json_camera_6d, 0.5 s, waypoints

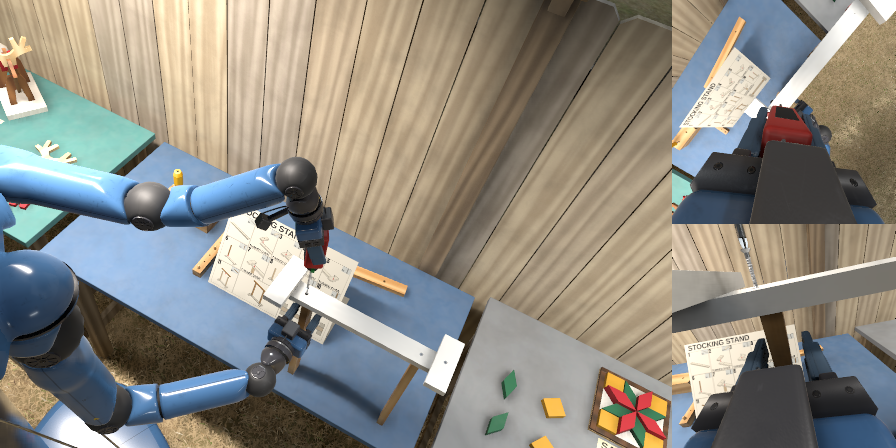R -65 209 1377, 48 -64 60, 86 46 -21, 49. L -37 52 1166, 15 61 78, 4 79 -62, 46. Base. Camera 1544, 15 -62 -77
{"right": {"position": [-0.065, 0.209, 1.377], "rotation": [0.146, -0.615, -0.775, 0.862, 0.463, -0.205], "gripper": 0.049}, "left": {"position": [-0.037, 0.052, 1.166], "rotation": [0.988, -0.123, -0.095, 0.038, 0.786, -0.617], "gripper": 0.046}, "base": [0.000, 0.000, 0.000]}

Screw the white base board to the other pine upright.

{"right": {"position": [-0.065, 0.208, 1.377], "rotation": [0.146, -0.615, -0.775, 0.863, 0.462, -0.204], "gripper": 0.000}, "left": {"position": [-0.038, 0.051, 1.165], "rotation": [0.988, -0.124, -0.096, 0.039, 0.786, -0.617], "gripper": 0.036}, "base": [0.000, 0.000, 0.000]}
